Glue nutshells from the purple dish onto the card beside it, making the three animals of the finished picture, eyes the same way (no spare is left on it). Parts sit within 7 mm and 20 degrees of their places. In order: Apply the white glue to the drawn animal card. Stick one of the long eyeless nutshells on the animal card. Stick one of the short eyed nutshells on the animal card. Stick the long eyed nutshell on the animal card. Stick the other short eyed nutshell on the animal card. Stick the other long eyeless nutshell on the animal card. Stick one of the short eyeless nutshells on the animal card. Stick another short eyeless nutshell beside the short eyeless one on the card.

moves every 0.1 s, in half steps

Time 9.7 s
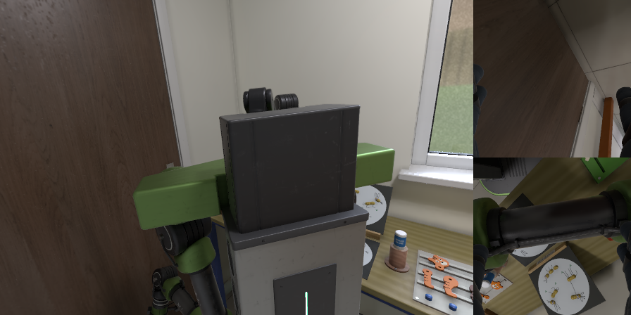C517 R551570446500600500478500598126t500425646i512574647m488574647e539595491 L395720415459588525514533406126t500575645i512426647m488426647e476674358

R500500498
R500498498 L500498498
R500492498e500494500 L500492498e500494500
R502484498e500486500 L500484498e500486500
R502476498e502478500 L500476498e500476500
R502468498e502470500 L500468500e500466500
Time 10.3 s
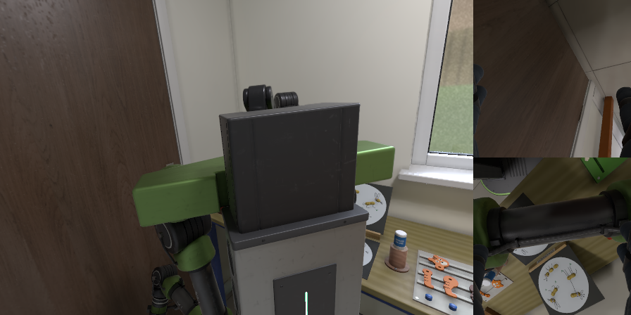C517 R551568447500600500478500598126t500425646i512574647m488574647e539594492 L395718415459588525514533406126t500575645i512426647m488426647e476673358

R500458498e500460500 L500458500e500458500
R500450498e500452500 L500450500e500450500
R500440496e500442500 L500440498e500444500
R500432496e500434500 L502432498e500440500
R500428496e500430502 L502428498e498440500
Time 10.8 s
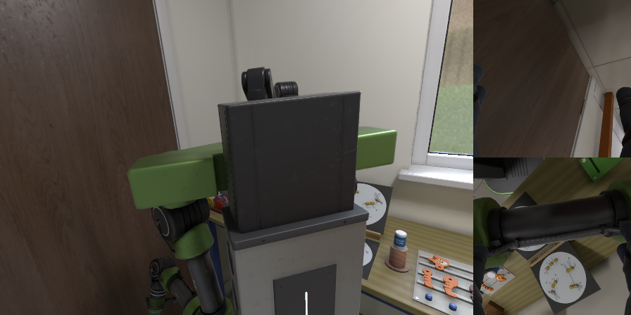C517 R551558446500600500478500598126t500425646i512574647m488574647e539584492 L395707415459588525514533406126t500575645i512426647m488426647e476664358

R500430498e500432500 L502430498e498440500
R502436498e500436500 L500434500e498440502
R502436498e500438500 L500436500e498440502
R502438498e500440500 L500438500e498440502
R500438498e500440500 L500438498e500440500
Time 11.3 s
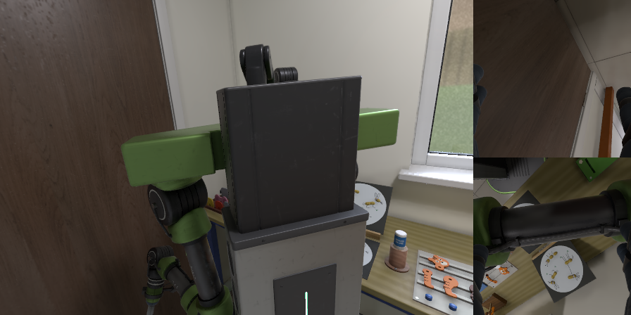C517 R551545446500600500478500598126t500425646i512574647m488574647e539571492 L395695416459588525514533406126t500575645i512426647m488426647e476652358

R500440498e500442500 L500440498e500440500
R500440498e500442500 L500440498e500440500
R500442498e500444500 L500442498e500440500
R500440498e500442500 L500438500e498440500
R502440498e500442500 L500440500e500440500
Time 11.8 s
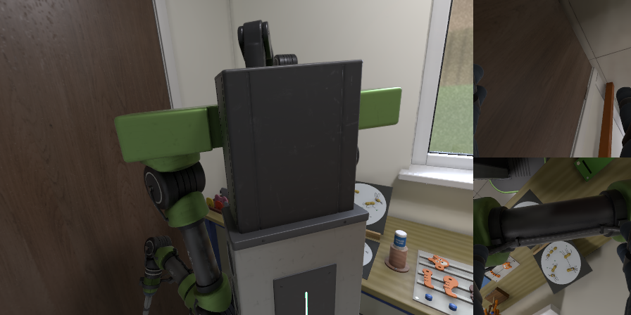C517 R551534447500600500478500598126t500425646i512574647m488574647e539560492 L395684415459588525514533406126t500575645i512426647m488426647e476641358

R502438498e500438500 L500436500e498440500
R502438496e500440500 L500438498e500440500
R500440496e500442500 L500440498e500440500
R500440496e500442500 L500442498e500440500
R500438498e500440500 L500438498e500440500
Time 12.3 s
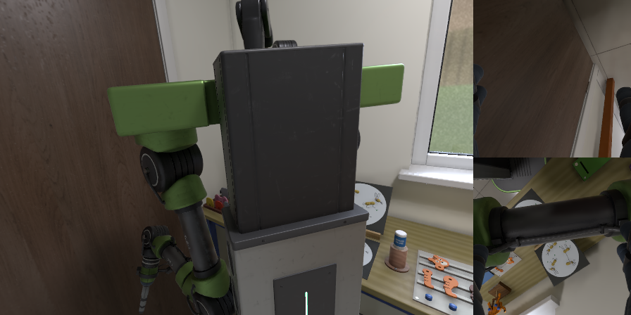C517 R551523446500600500478500598126t500425646i512574647m488574647e539549492 L395672415459588525514533406126t500575645i512426647m488426647e476630358

R500438498e500440500 L500438498e500440500
R500440498e500442500 L500438498e500440500
R502438498e500440500 L500438498e498440500
R502440498e500442500 L502440500e498440500
R502440498e500442500 L502440500e498440500
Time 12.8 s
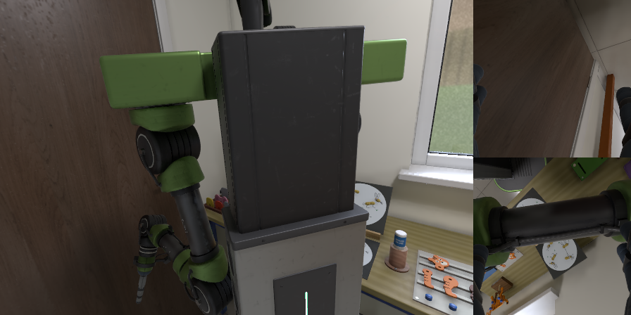C517 R551511447500600500478500598126t500425646i512574647m488574647e539537492 L395661415459588525514533406126t500575645i512426647m488426647e476618358

R500440498e500442500 L500440500e498440500
R500438496e500440500 L500438498e500440500
R500440496e500440500 L500438498e500440500
R500438496e500440500 L500438498e500440500
R502440498e500442500 L500438498e500440500
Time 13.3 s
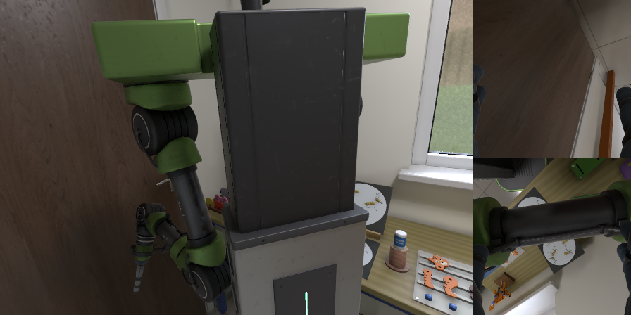C517 R551500446500600500478500598126t500425646i512574647m488574647e539526492 L395649416459588525514533406126t500575645i512426647m488426647e476607358

R502440498e500442500 L500440498e500440500
R502440498e500442500 L500440498e500440500
R500440498e500440500 L500440498e500440500
R500438496e500440500 L500438498e498440500
R500438496e500440500 L500440498e498440500
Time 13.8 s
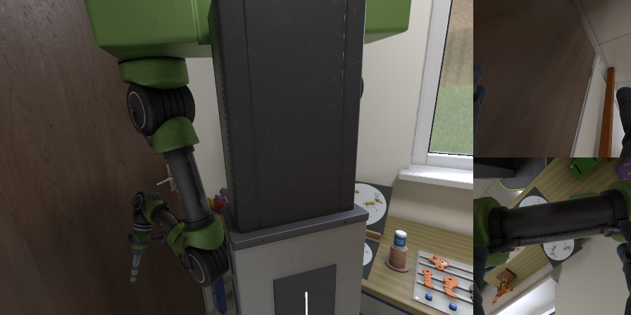C517 R551489447500600500478500598126t500425646i512574647m488574647e539515492 L394638415459588525514533406126t500575645i512426647m488426647e476595358

R500438496e500440500 L502438498e498440500
R500440498e500442500 L502440498e498440500
R502440498e500442500 L502438498e498440500
R502442498e500444500 L500440498e498440500
R502444498e502446500 L500444500e500440500
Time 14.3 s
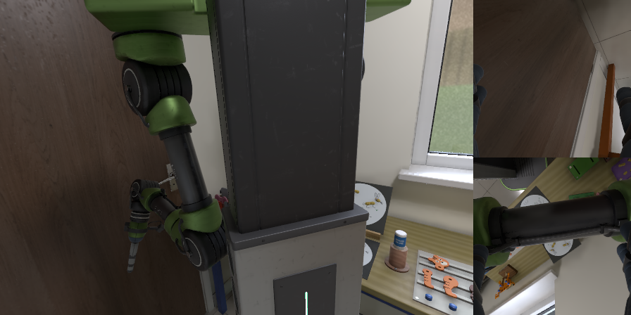C517 R551477447500600500478500598126t500425646i512574647m488574647e539503492 L395627415459588525514533406126t500575645i512426647m488426647e476584358

R500452496e500454498 L500452498e500440500
R500460496e500462498 L500460498e500448500
R500470496 L500470498e500462500
R500478498 L500478498e500476500
hold
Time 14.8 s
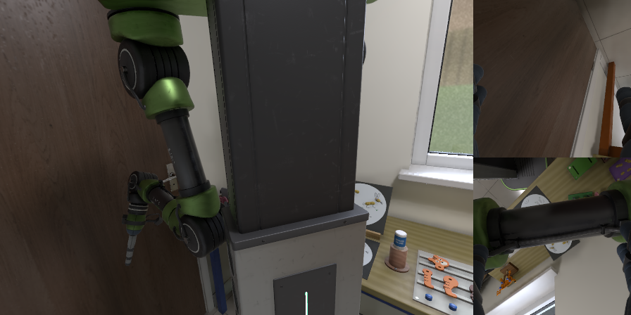C517 R551471446500600500478500598126t500425646i512574647m488574647e539496491 L395621415459588525514533406126t500575645i512426647m488426647e476575358

hold
hold
R502498496
R502498496
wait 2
R500496496
R500488498e500490500 L500488498e498490500
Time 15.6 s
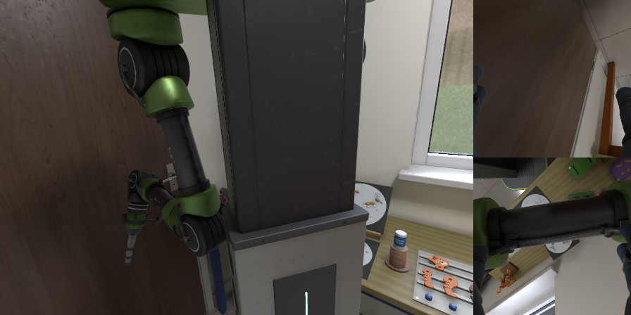C517 R551470447500600500478500598126t500425646i512574647m488574647e539496491 L394620416459588525514533406126t500575645i512426647m488426647e476574358

R500472498e500474500 L500472498e498474500
R502452498e500454500 L500452498e498456500
R502436496e500436502 L502436498e498446502
R502428496e500430502 L502428498e498442502
R502432496e500434500 L502432498e498442502
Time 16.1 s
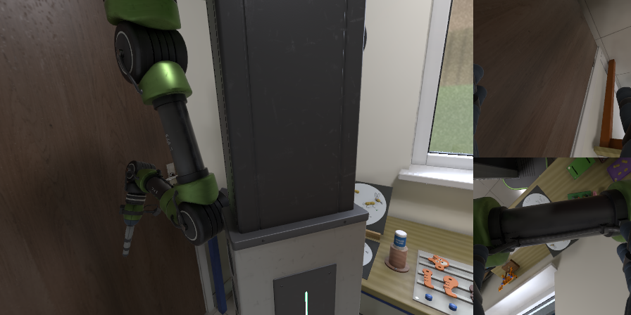C517 R551461447500600500478500598126t500425646i512574647m488574647e539487492 L395610415459588525514533406126t500575645i512426647m488426647e476567358

R500436496e500438500 L500434498e498442502
R500440498e500442500 L500440498e498442502
R500442498e500442500 L500440498e498442500
R500442498e500444500 L500442498e498442500
R502450496e500452498 L500450498e500442500
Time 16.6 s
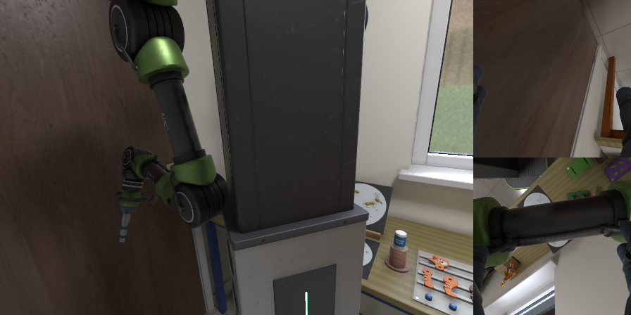C517 R551449447500600500478500598126t500425646i512574647m488574647e539475492 L395599416459588525514533406126t500575645i512426647m488426647e476556358

R502464496e500468498 L500466498e500452500
hold
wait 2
R500498498
hold
hold
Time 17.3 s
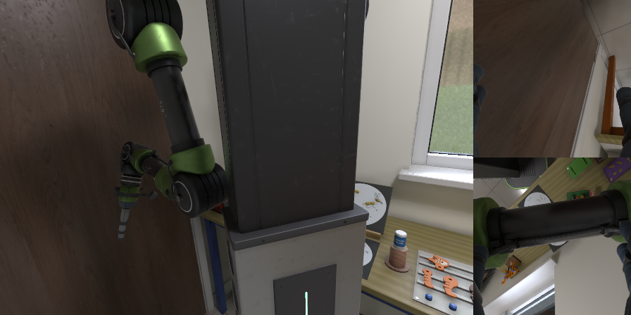C517 R551446447500600500478500598126t500425646i512574647m488574647e539471491 L394596416459588525514533406126t500575645i512426647m488426647e476550358

hold
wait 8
R484498495492504505500t500501500i500499500m500499500 L499498508506494502500t500498500i500502500m500502500
R468496494481508509500t500510500i500490500m500490500 L497498520512490505500t500490500i500510500m500510500
R450494494471510514500t500512500i500488500m500488500 L494498530518484507500t500488500i500512500m500512500
R440492498467512516500t500511500i500489500m500489500 L491496535522482508500t500489500i500511500m500511500
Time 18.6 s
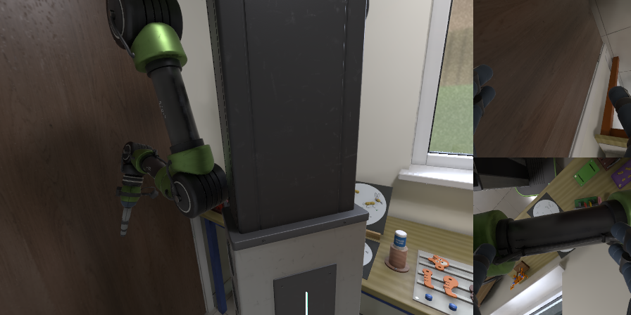C517 R546446446496599491482508598112t500435646i512563647m488563647e539474491 L394596419456585527518538409112t500565646i512436647m488436647e475550358

R432490501463516517500t500510499i500490499m500490499 L493496538524478508500t500489500i500511500m500511500
R425490505463518517500t500511500i500489500m500489500 L493496538524476508500t500489500i500511500m500511500
R419490510461520519500t500511500i500489500m500489500 L495496540526474506500t500489500i500511500m500511500
R415490516461522519500t500512500i500488500m500488500 L495496540528474506500t500489500i500511500m500511500
R410492524461526519500t500511500i500489500m500489500 L497496540528472504500t500489497i500511496m500511496
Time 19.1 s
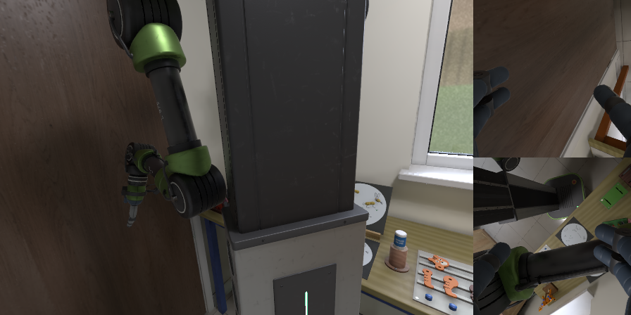C517 R531444447482593467491531595080t500451646i512548647m488548647e537482489 L392595426447578533529553420081t500550646i512452647m488452647e474550358

R406492531461528519500t500511500i500489500m500489500 L499496542528470504500t500489493i500511493m500511493
R401496539461532519500t500511500i500488500m500488500 L501496542530468500500t500488488i500512487m500512487
R396500549463534519500t500512500i500488500m500488500 L503496540530466500500t500488486i500512487m500512487
R394508557463536517500t500501500i500499500m500499500 L505496538530466498500t500489489i500511490m500511490
R391516565465538516500t500510498i500493499m500493499 L509498537530464496500t500489494i500511495m500511495
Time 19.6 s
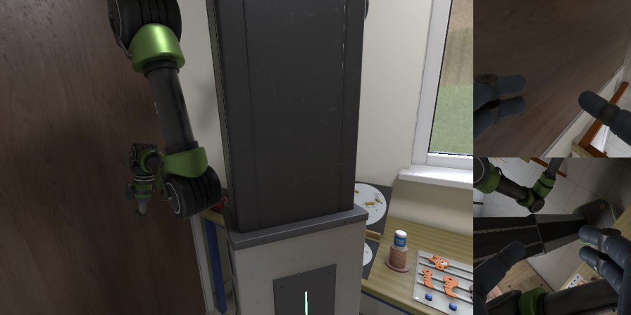C517 R511443456463579451505554584055t500463646i512535647m488535647e537493485 L392594435439571535544567440044t500531630i512470631m488470631e471551358

R390526574465540514500t500504500i500496500m500496500 L511498537530462494500t500490498i500510498m500510498
R390534582467544512500t500509498i500493499m500493499 L514500535531462492500t500488500i500512500m500512500
R389548590471546508500t500520494i500483496m500483496 L516502535529460490500t500498499i500502499m500502499
R391560597474548506500t500505499i500496499m500496499 L520504533529460488500t500491496i500507498m500507498
R395576603476548502500t500496502i500502501m500502501 L524506532529458486500t500497500i500502500m500502500
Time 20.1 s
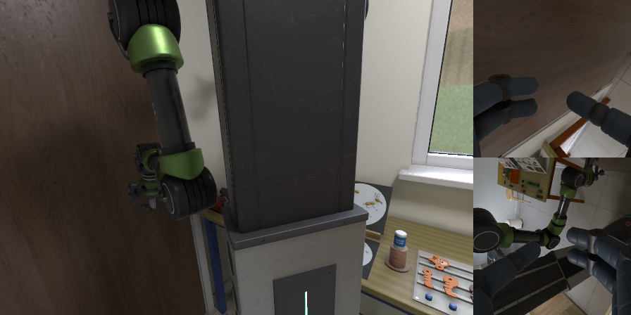C517 R489451472445566449522571567027t500479642i512523645m488523645e536504480 L395595442434568532560573467022t500520628i512481630m488481630e469551358

R400590605478548498500 L528506530527458482500t500491496i500507498m500507498
R406606608482548495500 L530508528527458480500t500500502i500501501m500501501
R412620608485548491500 L534508528526456478500t500497499i500503499m500503499
R422636607489548487500 L538510527524456478500t500492496i500507497m500507497
R431652603491548483500 L542512525522456475500t500499500i500501500m500501500
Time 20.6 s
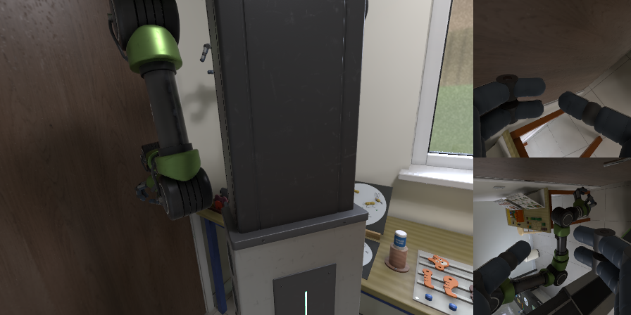C517 R471472493434563459543576548043t500470646i512529647m488529647e536515473 L401597447435572525574567498008t500512626i512487628m488487628e467552359

R441666596495546480500 L544514523520456473500t500503503i500498502m500498502
R451676591498544476500 L549514521520458471500i500496503m500496503
R464686582500540472500 L553514522518458469500
R475694574502538470500 L555514520516458467500
R488700563502534466500 L559514520514458467500
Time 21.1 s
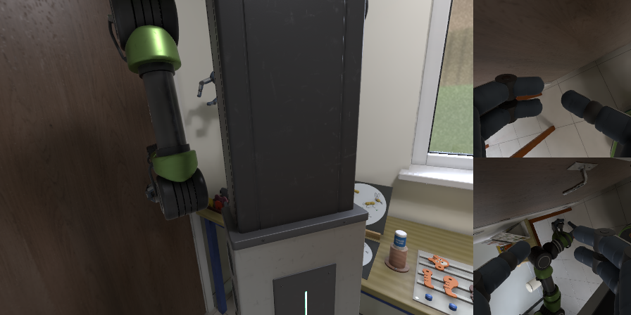C517 R463506511436573476566568531043t500470646i512529647m488529647e538525464 L410600452444581516582551528015t500517630i512484631m488484631e465552359

R498704554505532464500 L561512518513460465500
R511704543507528462500 L565512517511460465500
R520704531509524461500 L565512515509462465500
R531700522509518459500 L567510515507462464500
R539696513511514459500 L569508515505464462500
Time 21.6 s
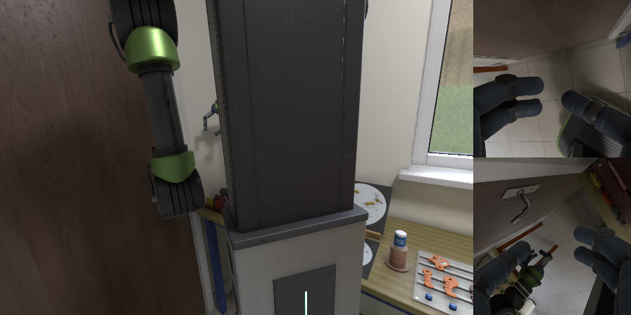C517 R465545519453587488585548521043t500470646i512529647m488529647e540533455 L422603455460591509580530552015t500517630i512484631m488484631e463552360

R548690503511512459500 L569506515503466462500
R554684496511508459500 L567504515503468464500
R561672488511504459500 L567502513500470466500
R563662484511502459500 L565500511500470466500
R566652479511500461500 L565500511498472466500
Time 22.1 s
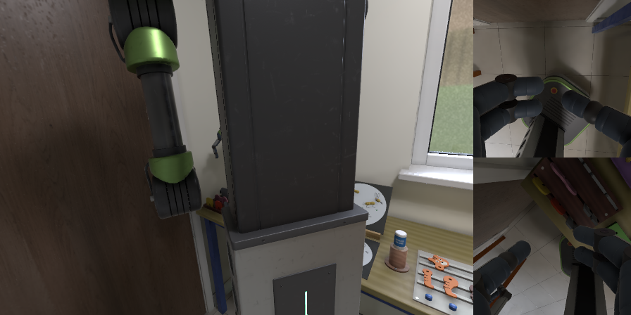C517 R476579519478597496595523520043t500470646i512529647m488529647e542539447 L435604457481598503572512568016t500517630i512484631m488484631e461553362

R568642475509498463500 L564498508498474468500
R568628473509496465500 L559496510498476470500
R564612472506494468500 L556494508498480472500
R548578477506494476500 L540496505497486480500
L524496502499492488500
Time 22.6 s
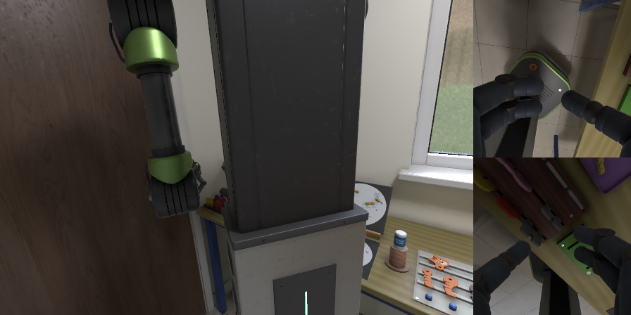C517 R488602514498600500597502523043t500470646i512529647m488529647e544543441 L446603459498600500563501577016t500517630i512484631m488484631e460553362

R513518493
hold
hold
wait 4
R502496496
hold
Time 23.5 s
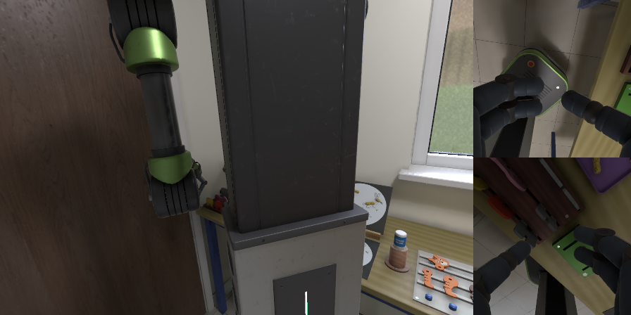C517 R489603514500600500597500523043t500470646i512529647m488529647e544544440 L447603459500600500563500578016t500517630i512484631m488484631e460553362

hold
L502498496
hold
hold
hold
B500500499
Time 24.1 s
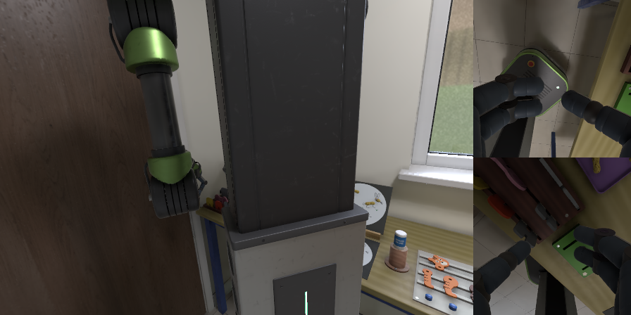C517 R489603514500600500597500523043t500470646i512529647m488529647e545544440 L447603459500600500563500578016t500517630i512484631m488484631e460553362

B500501494
B500503488
B500505481
B500506474
B500507467
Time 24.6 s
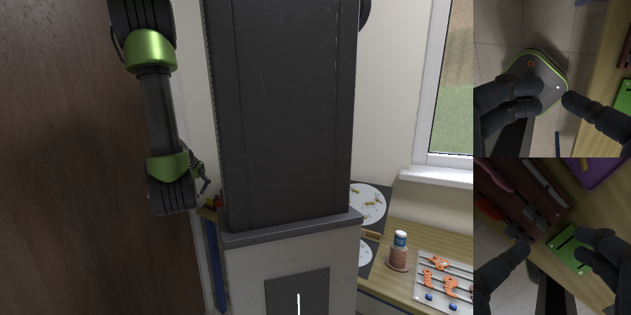C517 R496603514500600500598500517043t500470646i512529647m488529647e546544438 L450603462500600500567500574016t500517630i512484631m488484631e458553364

B500508461
B501510456
B501511450
B501513444
B500514439
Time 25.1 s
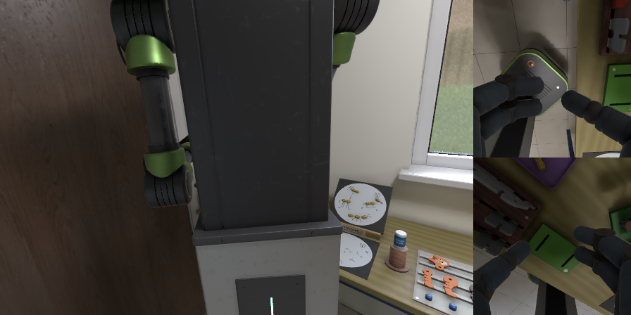C517 R516603515500600500600500500043t500470646i512529647m488529647e552544431 L462603472500600500579500561016t500517630i512484631m488484631e453553373

B501515434
B501515430
B501516425
B501517422
B501518418
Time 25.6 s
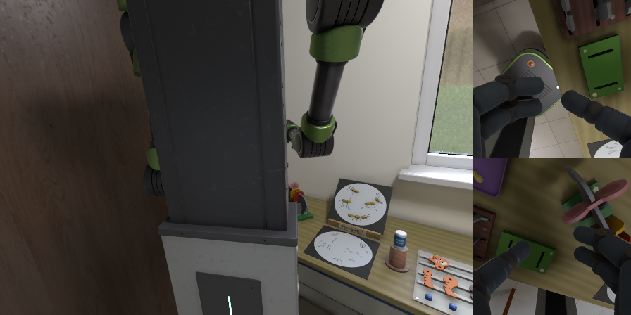C517 R545603509500600500597500474043t500470646i512529647m488529647e558544419 L482603481500600500592500539016t500517630i512484631m488484631e448553387

B501519416
B501519413
B502520412
B502520410
B502520410
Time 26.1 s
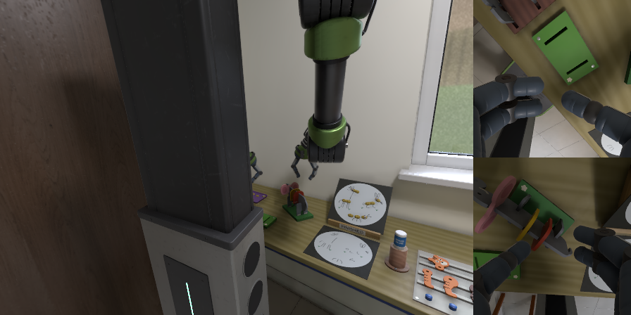C517 R576603492500600500584500446043t500470646i512529647m488529647e561544402 L508603485500600500600500508016t500517630i512484631m488484631e447553406

B502520409
B502520410
B501520410
B501519412
B501519413
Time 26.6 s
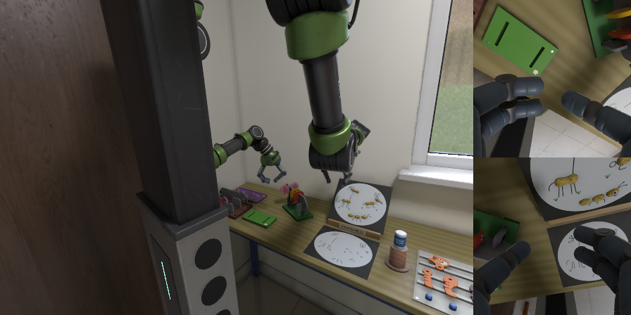C517 R601603465500600500563500422043t500470646i512529647m488529647e559544385 L534603480500600500597500477016t500517630i512484631m488484631e451553425

B502519416
B501518418
B501517421
B501516425
R498498498 B501516430
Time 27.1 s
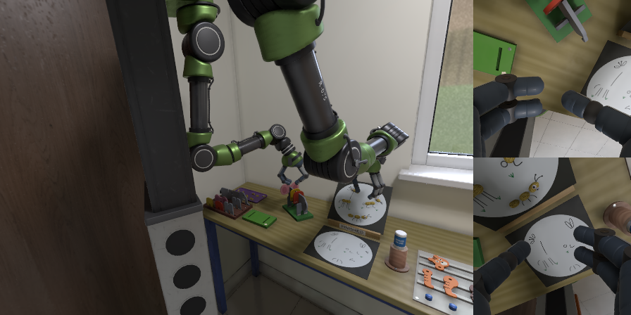C517 R616603436500600500538500408043t500470646i512529647m488529647e552544371 L555603469500600500587500450016t500517630i512484631m488484631e461553440

B501515434
B501514438
B501513443
B500511449
B500510455
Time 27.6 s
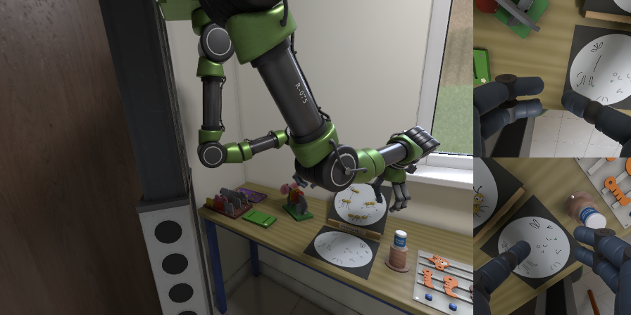C517 R621603413500600500518500402043t500470646i512529647m488529647e545544362 L568603458500600500575500434016t500517630i512484631m488484631e470553449

B500508462
B501507468
B500506474
B500505480
B500503487
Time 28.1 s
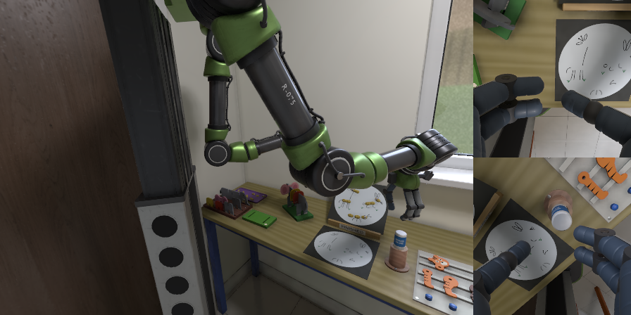C517 R621603402500600500509500400043t500470646i512529647m488529647e540544358 L573603452500600500568500427016t500517630i512484631m488484631e475553453

hold
hold
hold
R501528492 L483502519
R503560488 L467508544500496500500
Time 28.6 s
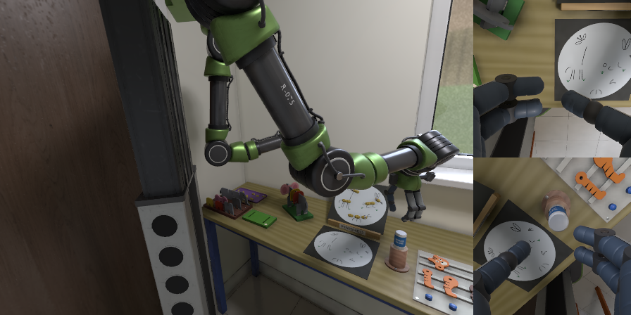C517 R622604401500600500508500400043t500470646i512529647m488529647e540544358 L573603453500600500567500426016t500517630i512484631m488484631e476553453

R503598486 L440516582500490500500
R501616490 L420522611500484500500
R499608492 L405526632500478500500
R498586496 L394528643500474500500
R498554496 L389530647502472500500
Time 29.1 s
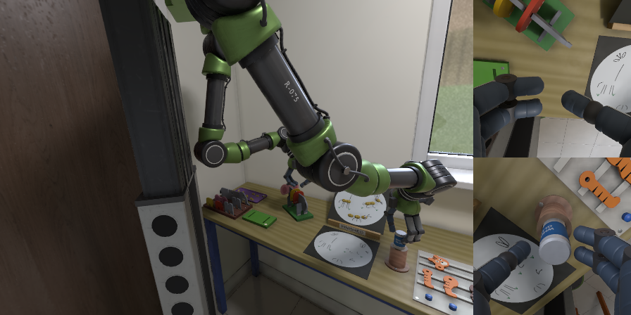C517 R622624400500600500508500400043t500470646i512529647m488529647e544542358 L558608475500600499576499435016t500517630i512484631m488484631e470551443

L389530649502470500500
R498510498500502500500 L389530651502470500500
L389530651502470500500
L387530652502472502500
L387532652502472502500
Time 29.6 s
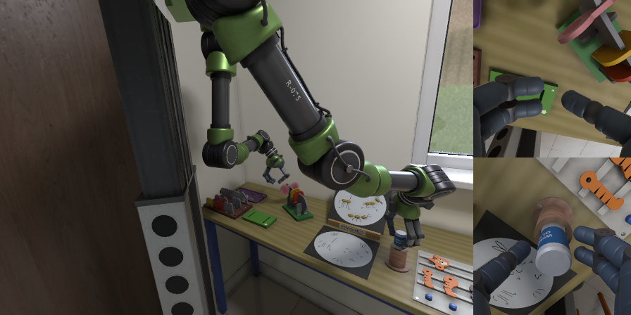C517 R622626399500600500507500400043t500470646i512529647m488529647e545541359 L538613503501600499587499450016t500517630i512484631m488484631e480551435

L387530654502470502500
L387530654502470502500
L387528650502472502500
L394528643502476502500
R498498500 L409522620502482502500
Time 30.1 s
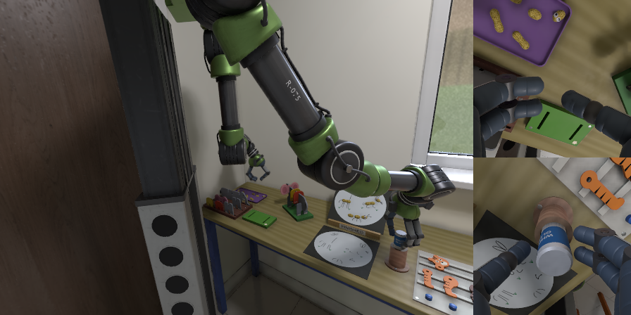C517 R622626400500600500507500400043t500470646i512529647m488529647e545541359 L518619531501600499594499466016t500517630i512484631m488484631e491554450

L429516593
L454508557
hold
L489500509
hold
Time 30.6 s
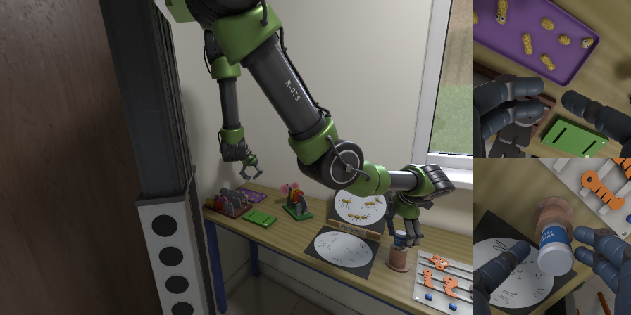C517 R622626400500600500507500400043t500470646i512529647m488529647e545541359 L511621540500600500595500470016t500517630i512484631m488484631e492554460

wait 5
L500498498
hold
hold
Rt500506500i500495500m500495500
hold
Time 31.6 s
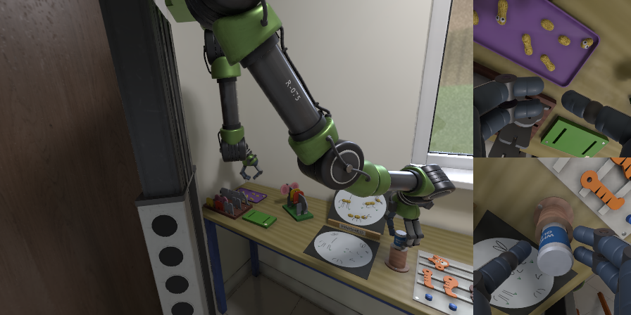C517 R622626400500600500507500400039t500472646i512528647m488528647e545541359 L511621541500600500595500470016t500517630i512484631m488484631e492554460

Ri500495500m500495500
Rt500506500i500495500m500495500
Rt500506500i500495500m500495500
Rt500506500i500495500m500495500
Rt500506500i500495500m500495500
Rt500501500i500499500m500499500
